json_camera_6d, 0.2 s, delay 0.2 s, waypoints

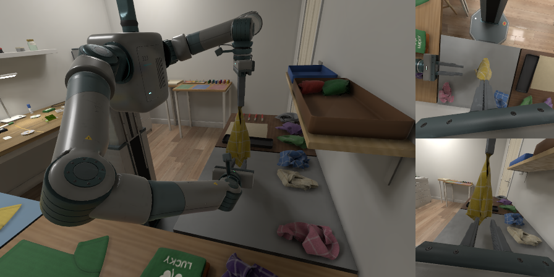R 123 95 777, 29 -22 93, 96 8 -28, 33. L 134 -144 800, 5 88 47, -2 -46 89, 1. Camera 1377, -5 -89 -46
{"right": {"position": [0.123, 0.095, 0.777], "rotation": [0.018, -0.973, -0.231, 0.957, 0.084, -0.277], "gripper": 0.033}, "left": {"position": [0.134, -0.144, 0.800], "rotation": [-0.998, 0.057, 0.004, -0.023, -0.464, 0.885], "gripper": 0.001}}

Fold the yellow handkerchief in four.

{"right": {"position": [0.112, 0.087, 0.796], "rotation": [0.081, -0.965, -0.251, 0.851, 0.198, -0.487], "gripper": 0.030}, "left": {"position": [0.134, -0.144, 0.800], "rotation": [-0.998, 0.062, -0.005, -0.033, -0.458, 0.888], "gripper": 0.000}}
